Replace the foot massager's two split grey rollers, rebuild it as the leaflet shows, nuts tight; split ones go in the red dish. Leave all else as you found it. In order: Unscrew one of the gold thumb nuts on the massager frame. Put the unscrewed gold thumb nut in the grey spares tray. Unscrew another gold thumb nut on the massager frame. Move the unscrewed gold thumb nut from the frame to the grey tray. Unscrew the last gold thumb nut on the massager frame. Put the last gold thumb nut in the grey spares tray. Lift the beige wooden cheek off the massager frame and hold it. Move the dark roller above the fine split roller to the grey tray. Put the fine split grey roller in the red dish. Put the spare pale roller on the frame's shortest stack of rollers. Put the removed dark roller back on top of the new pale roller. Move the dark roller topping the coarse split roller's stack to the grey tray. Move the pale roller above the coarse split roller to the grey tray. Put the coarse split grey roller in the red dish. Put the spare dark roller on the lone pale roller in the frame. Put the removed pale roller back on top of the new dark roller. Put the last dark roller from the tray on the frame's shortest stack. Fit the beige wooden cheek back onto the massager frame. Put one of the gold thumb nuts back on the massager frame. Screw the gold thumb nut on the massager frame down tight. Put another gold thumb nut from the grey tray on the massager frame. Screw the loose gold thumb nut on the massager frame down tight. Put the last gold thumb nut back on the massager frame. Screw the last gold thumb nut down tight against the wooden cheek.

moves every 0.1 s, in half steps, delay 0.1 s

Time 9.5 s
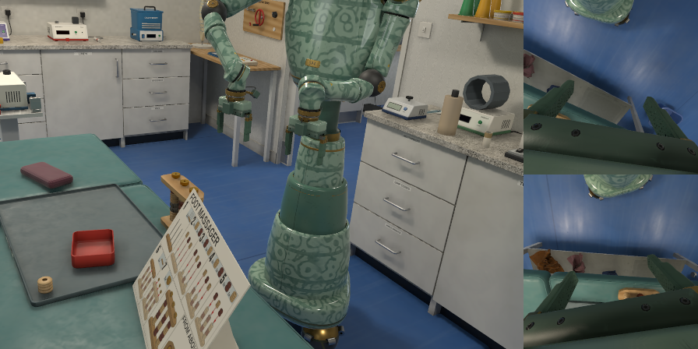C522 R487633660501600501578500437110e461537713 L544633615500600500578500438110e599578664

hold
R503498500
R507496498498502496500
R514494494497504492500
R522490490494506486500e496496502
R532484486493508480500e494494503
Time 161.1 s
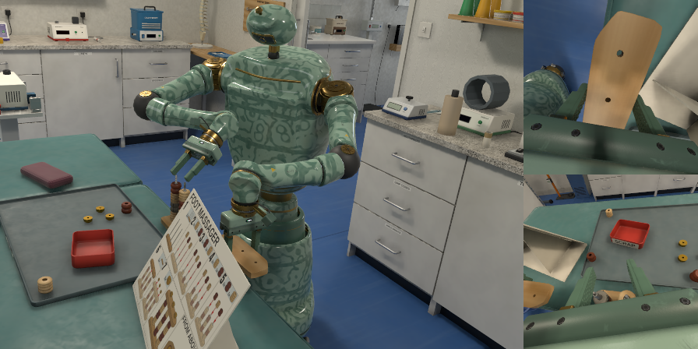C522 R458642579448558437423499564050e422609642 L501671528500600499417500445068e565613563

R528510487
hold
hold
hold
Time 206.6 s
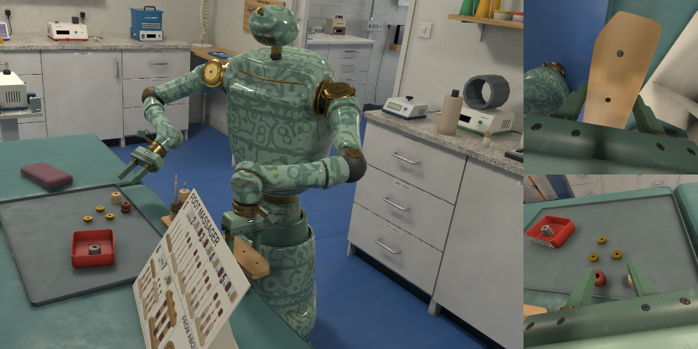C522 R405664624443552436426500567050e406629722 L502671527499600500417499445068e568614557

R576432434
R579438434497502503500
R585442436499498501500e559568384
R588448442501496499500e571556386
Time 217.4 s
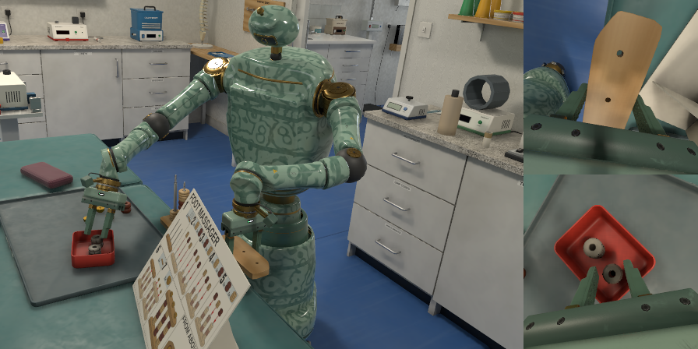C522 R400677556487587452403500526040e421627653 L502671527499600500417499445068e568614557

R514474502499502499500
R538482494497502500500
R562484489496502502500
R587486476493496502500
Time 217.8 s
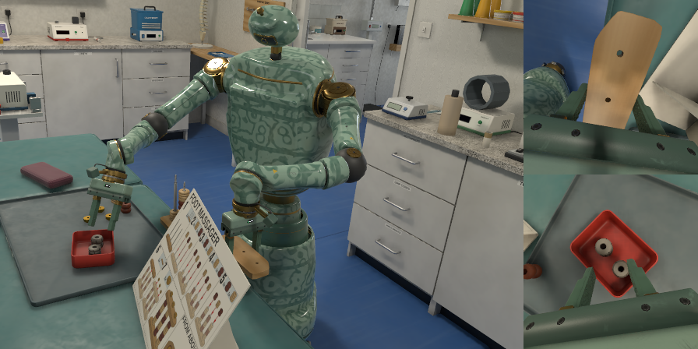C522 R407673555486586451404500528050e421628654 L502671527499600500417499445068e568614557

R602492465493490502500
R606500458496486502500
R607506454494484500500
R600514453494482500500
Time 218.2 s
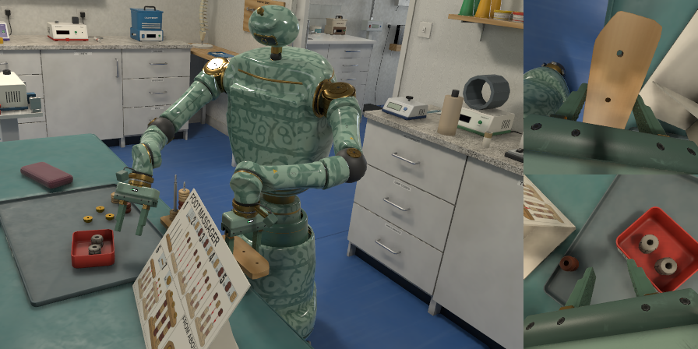C522 R430673546490583446402500518050e429630648 L502671527499600500417499445068e568614557

R590520455496484502500
R566524463496488502500
R541522473
R518514486
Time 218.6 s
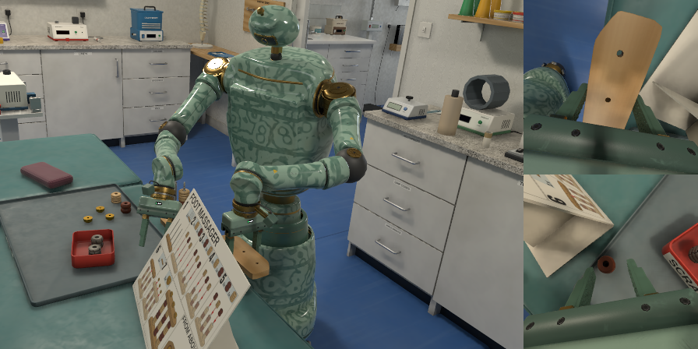C522 R445678538494582443400500510050e439629641 L502671527499600500417499445068e568614557

R506502497499498499500
hold
R497498503500500500500
R499500501
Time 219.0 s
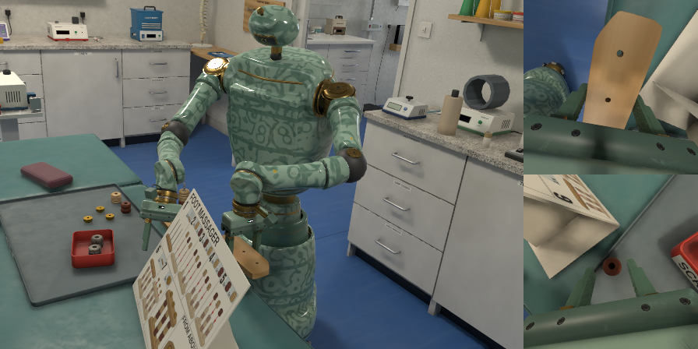C522 R445678538495582443400500509050e439629641 L502671527499600500417499445068e568614557

hold
R500500500
R500510492
R498524485
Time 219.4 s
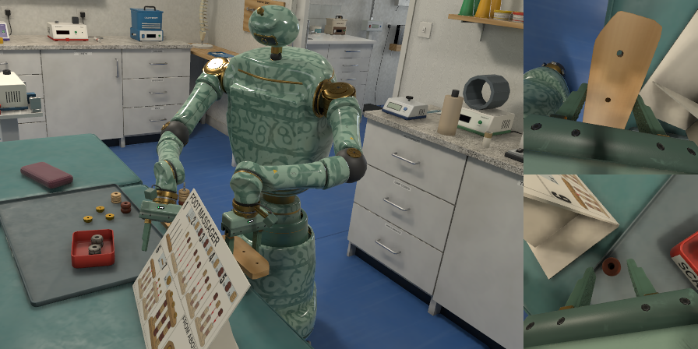C522 R445679537495582443400500509050e441629640 L502671527499600500417499445068e568614557

R499530489
R500528497
R500516500
hold
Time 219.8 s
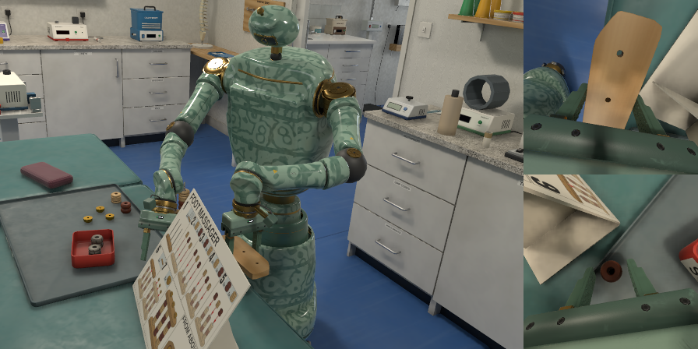C522 R445685535495582443400500509050e444628638 L502671527499600500417499445068e568614557

hold
R501498501500498500477
hold
hold
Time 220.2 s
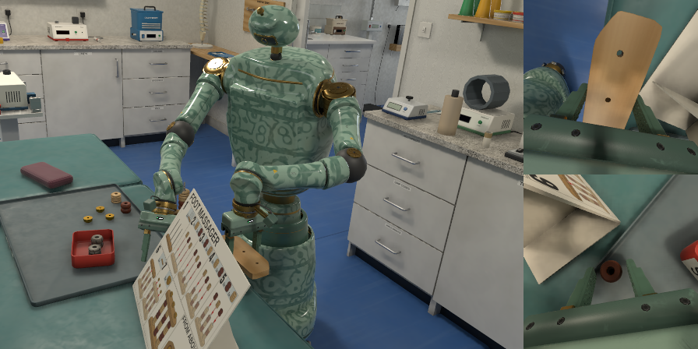C522 R445685535495582443400500508032e444628638 L502671527499600500417499445068e568614557

hold
hold
R499498501500500500495
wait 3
R501482501499502501500
R501464501
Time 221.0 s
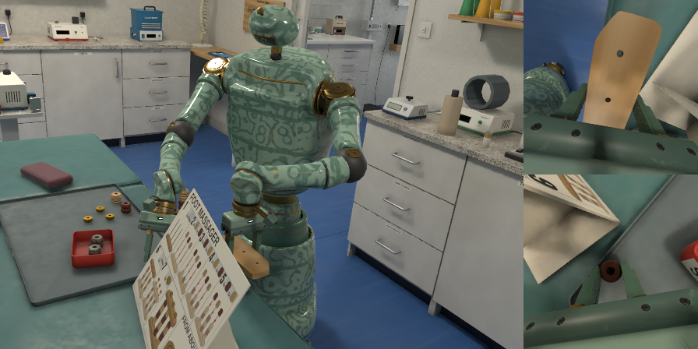C522 R445685535495582443400500509032e444628638 L502671527499600500417499445068e568614557

R500452508500502500500
R501448520500504500500
R499446543499510501500
R499444564500516500500
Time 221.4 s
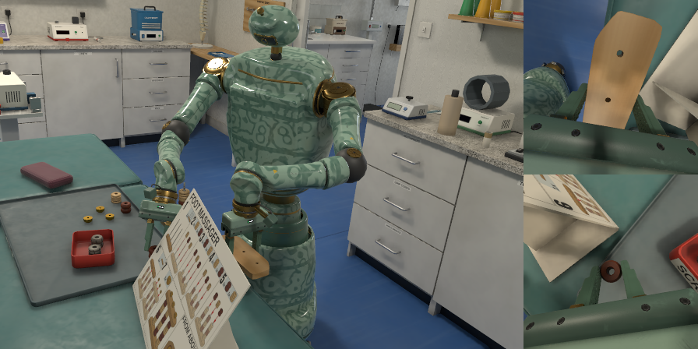C522 R445674538493581442401500512032e437630643 L502671527499600500417499445068e568614557

R498440582500520500500
R500438592500522500500
R502438599500524500500
R502438599501524501500
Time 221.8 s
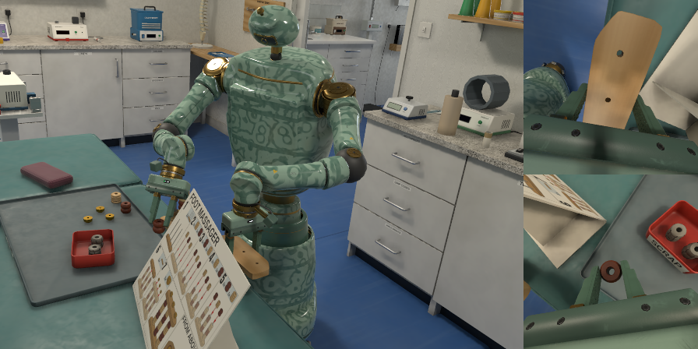C522 R445661556485581443403500526032e428637655 L502671527499600500417499445068e568614557

R502438599501526501500e495524533
R502438599503526500500
R505440602503526500500
R506444600501526501500e484496512
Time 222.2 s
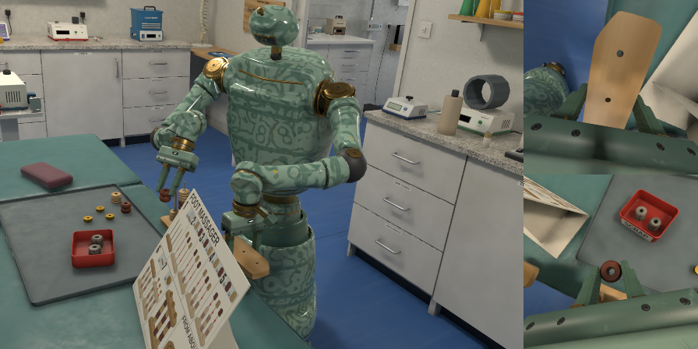C522 R445648578475581447410500543032e427642662 L502671527499600500417499445068e568614557

R507452596501526501500e435446509
R507464587503524500500e402394503
R508486572504518498500e412388504
R505502554504514498500e442414504
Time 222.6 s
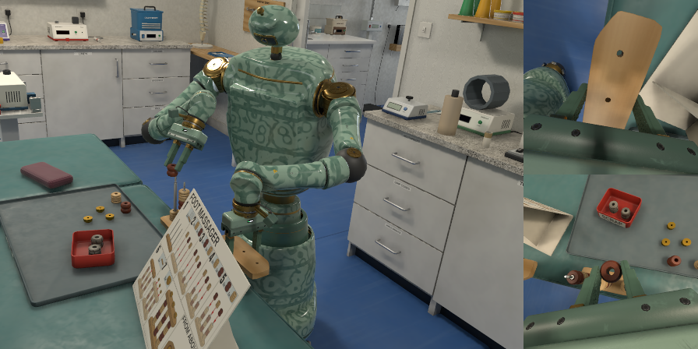C522 R446639598465580452419500558032e412625663 L502671527499600500417499445068e568613557

R503504530503508497500e472454501
R501502511e492484500
hold
hold
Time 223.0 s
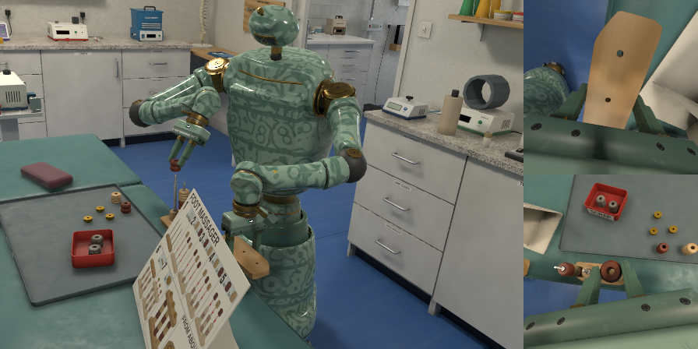C522 R447640603464582455422500562032e408620664 L502671527499600500417499445068e568614557

R502514504501500499500e500506506
R502530507e499514513
R500536506e499514516
R500534503e498512514
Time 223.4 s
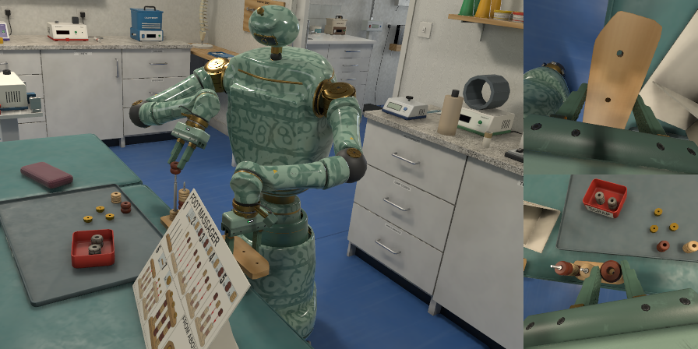C522 R447644604465582455422500562032e408622666 L502671527499600500417499445068e568614557

R500534503e502518515
R500534503e506528517
R501538501
R501544501
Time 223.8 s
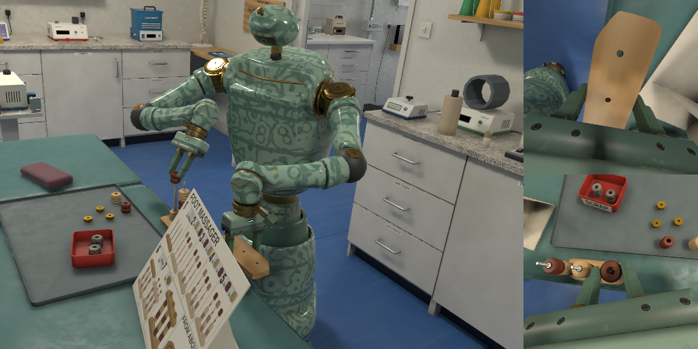C522 R447652604465582455422500562032e409627669 L502671527499600500417499445068e568614557

R500556503
R500568503
R500570503500498500500e516538530
R500568503e517534529
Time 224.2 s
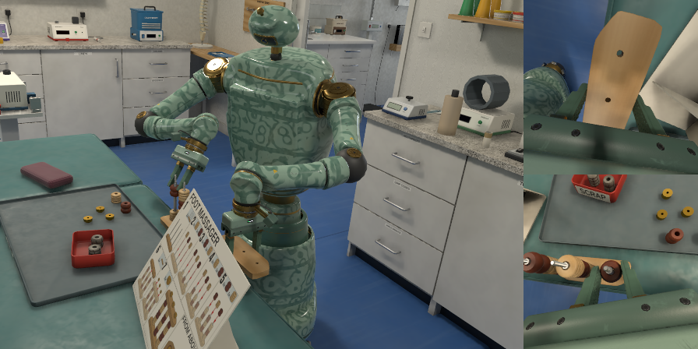C522 R447665604465582455422500562032e412635675 L502671527499600500417499445068e568614557

R500552503
R500534503499500501518
R500518503
hold
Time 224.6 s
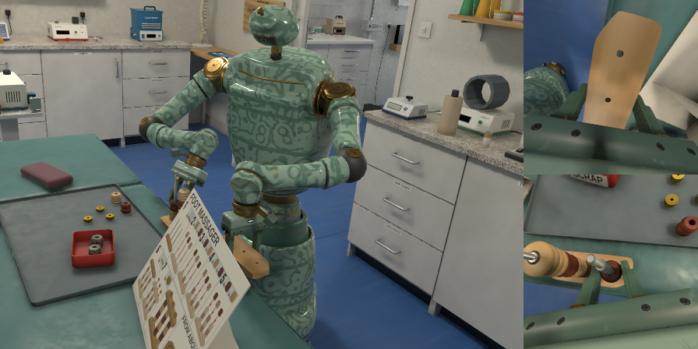C522 R447675604464582455421500562048e413638678 L502671527499600500417499445068e568614557

hold
hold
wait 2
R509484511
R520470523
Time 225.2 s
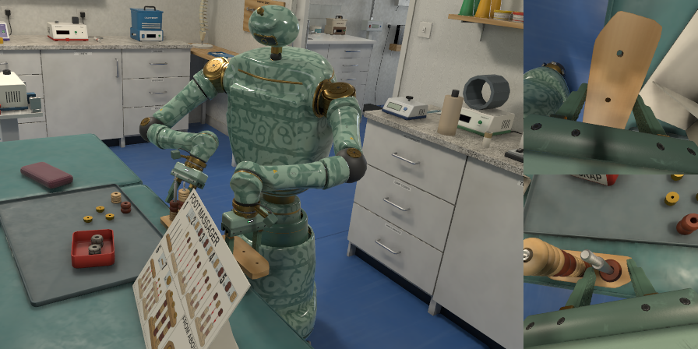C522 R447675604464582455421500562050e413638678 L502671527499600500417499445068e568614557

R525462528
R524462530501500499500
R513474528504500496500
R497490527510498492500
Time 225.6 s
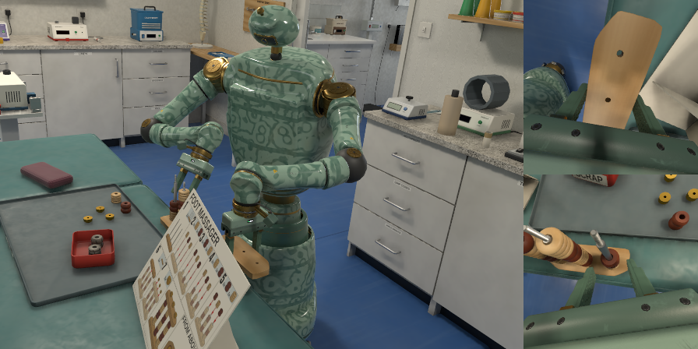C522 R452668610466582455421500561050e414639678 L502671527499600500417499445068e568614557

R469500534515498489500
R441502544515496489500
R416502548510498492500
R399500546501500499500
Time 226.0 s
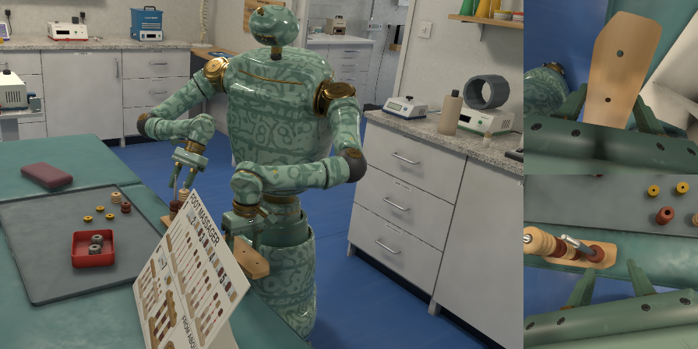C522 R442668618472588463420500560050e405632691 L502671527499600500417499445068e568614557

R389502539492502506500
R386504534485502511500
R384510533480502517500
R385514531474500522500
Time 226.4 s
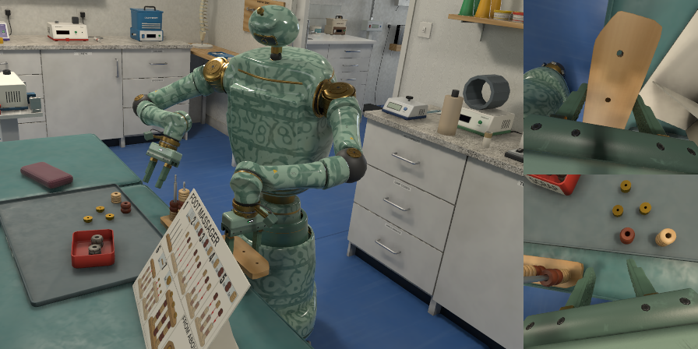C522 R418669625468584457420501561050e400621715 L502671527499600500417499445068e568614557

R394520531469498526500
R408526530466496526500
R435528527471494523500
R463528523477494517500
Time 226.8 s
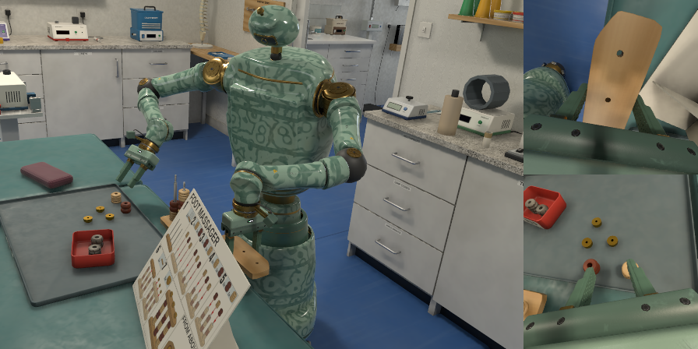C522 R397674631455565439420500559050e401612731 L502671527499600500417499445068e568614557

R486518512486496509500
hold
R501500501
hold
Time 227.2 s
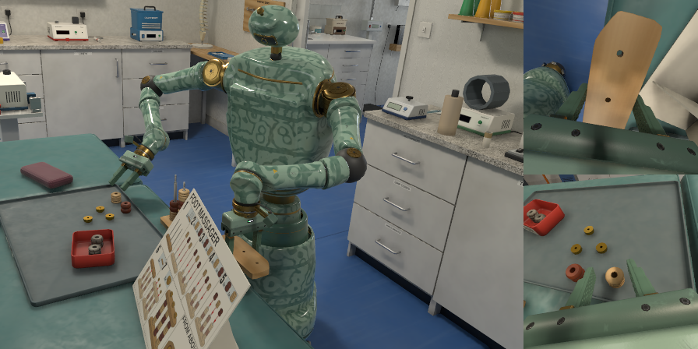C522 R393677633453558433418500557050e402612733 L502671527499600500417499445068e568614557

R500502500
R497512497
R496522496
R496526496
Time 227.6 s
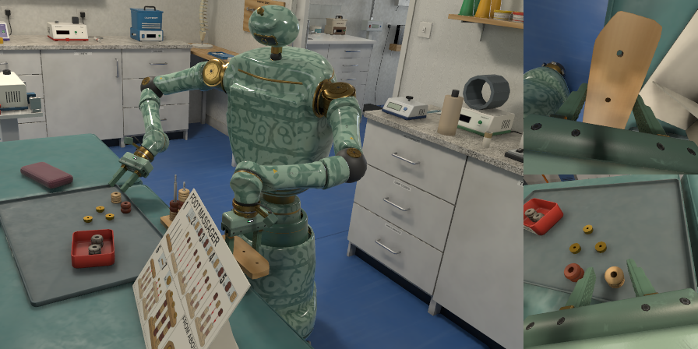C522 R393679633453558433418500557050e403614732 L502671527499600500417499445068e568614557

R497526497
R499524501
R501520501
R501512501
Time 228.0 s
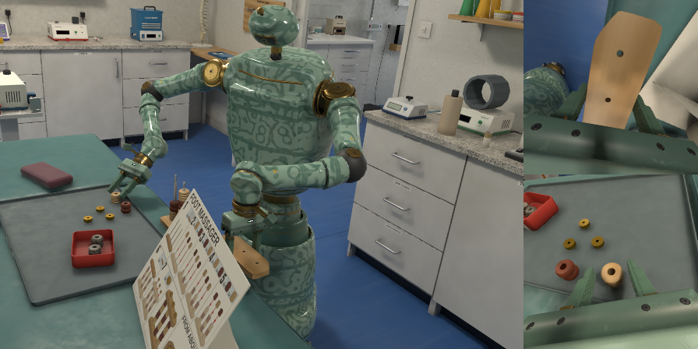C522 R392685632453558433418500557050e403617731 L502671527499600500417499445068e568614557

hold
hold
R500498500499500501478
hold
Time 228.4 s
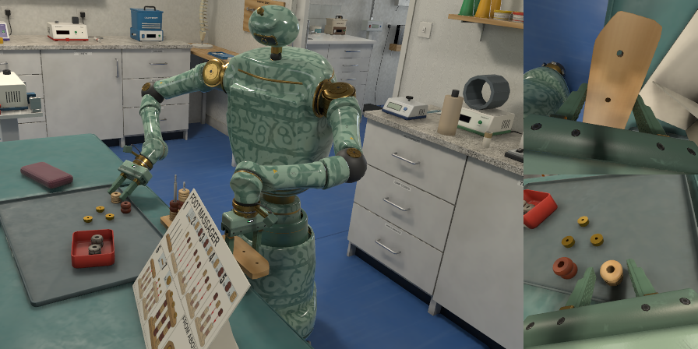C522 R392685632453557433418500558032e404618731 L502671527499600500417499445068e568614557

hold
hold
R501498501500500500495
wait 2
R499480501
R500460500
R508450494501502499500
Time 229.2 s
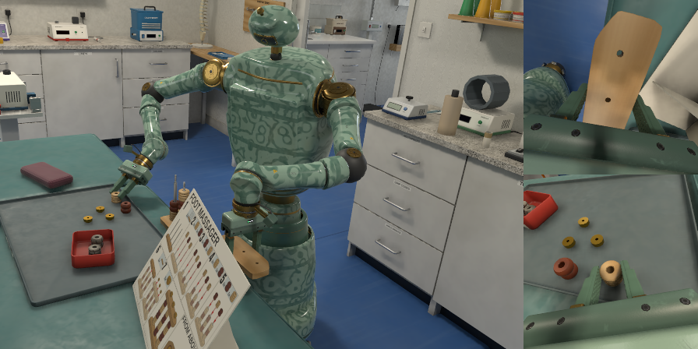C522 R392683633453557433418500558032e403615732 L502671527499600500417499445068e568614557

R522450485501504499500
R544448470504508498500
R566446457504512498500
R580442448503516497500
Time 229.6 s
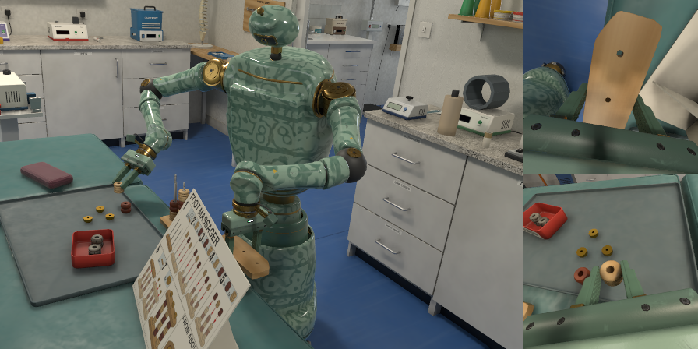C522 R399672628451559436421500561032e402619726 L502671527499600500417499445068e568614557

R585436445501516499500
R589428443501512499500
R591424445500510500500
R589422446e564584369
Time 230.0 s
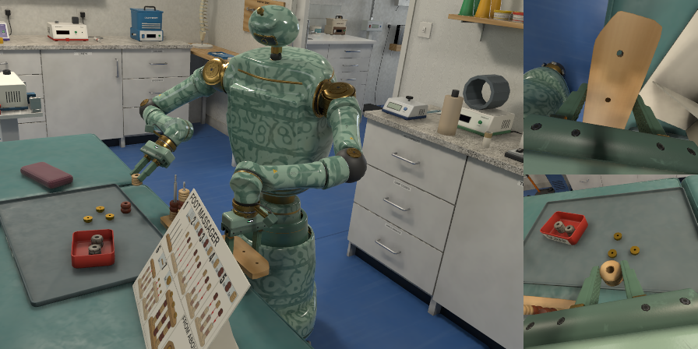C522 R417657617446561442427500568031e409638705 L502671527499600500417499445068e568614557

R590422449e584578368
R590432455497496503500
R589446459496490504500
R575470468494486503500
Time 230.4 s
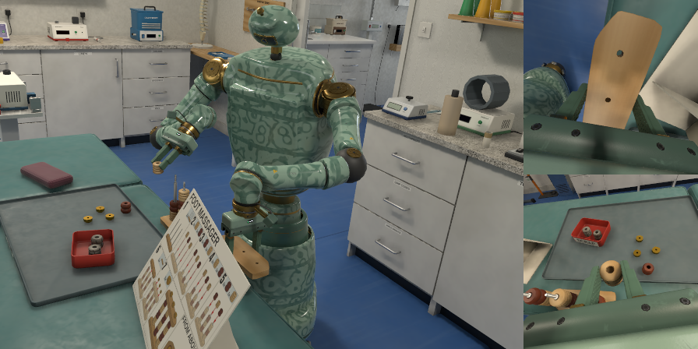C522 R437642607446560441426500568031e428652680 L502671527499600500417499445068e568614557

R554492479496486502500
R529500491499490501500
hold
hold
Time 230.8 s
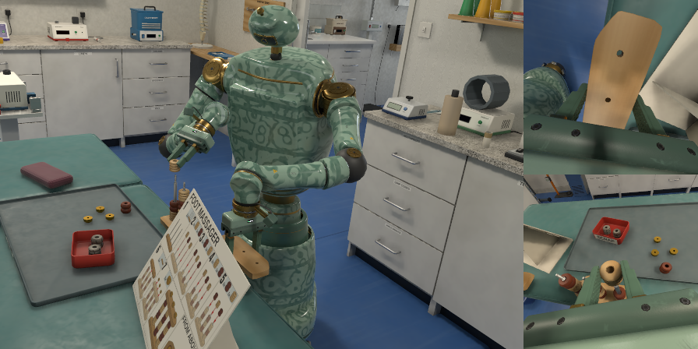C522 R446640603450558436421500561031e431652677 L502671527499600500417499445068e568614557

hold
R500512503497502500500
R500526503
R499532504
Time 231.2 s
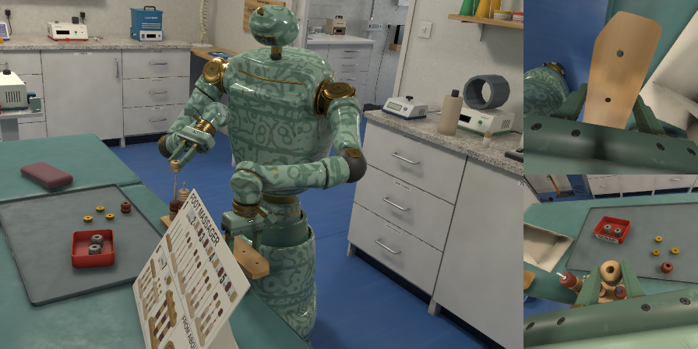C522 R446642603449557435422500562031e428651678 L502671527499600500417499445068e568614557

R500532503
R501532501
R500534500
R499538501
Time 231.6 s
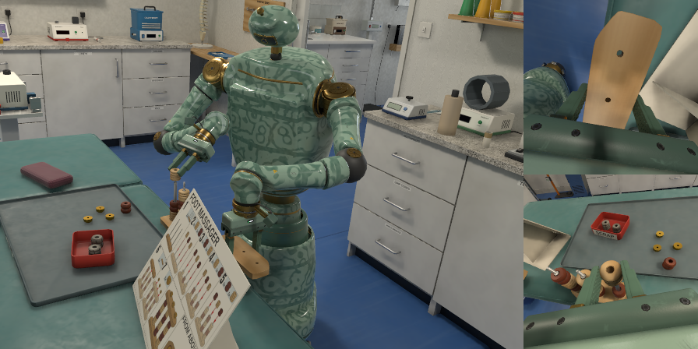C522 R446649603449557435422500562031e424649681 L502671527499600500417499445068e568614557

R500544503
R501554501
R501558501
R500548503
